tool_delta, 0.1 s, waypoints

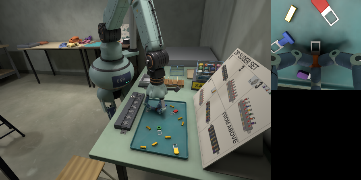R 72 424 555, 0 100 -1, -59 -1 -81, 11, tips 0 -14 132, 11 6 132, -11 6 132. Base. Camera 433, -4 48 88, 100 8 0

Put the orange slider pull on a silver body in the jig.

R492509479500500500489t500502499i497499498m503499498 B500500500
